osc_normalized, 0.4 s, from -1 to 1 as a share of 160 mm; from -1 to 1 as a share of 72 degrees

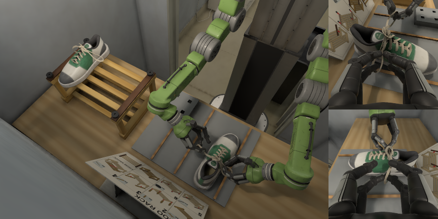R 532 -39 124, 1 81 -58, 100 0 3, 23, tips 18 -20 146, 18 19 146, -18 8 145, -18 -3 141. L 546 90 83, 15 -74 -65, -98 -20 0, 0, tips 18 5 144, 18 -10 144, -18 -19 146, -18 20 147. Base. Camera 880 50 1024, -39 -30 -87, -55 84 -4

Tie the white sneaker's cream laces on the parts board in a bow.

[0.000, 0.000, 0.000, 0.000, 0.000, 0.000, 0.63, 0.000, 0.000, 0.000, 0.000, 0.000, 0.000, 0.000, 0.000, 0.000, 0.000, 0.000, 0.000, -0.019, 0.034, 0.048, 0.134, 0.033, 0.048, 1.00, 0.000, 0.000, 0.000, 0.000, 0.000, 0.000, 0.000, 0.000, 0.000, 0.000, 0.000, 0.000, 0.000, 0.000, 0.000]
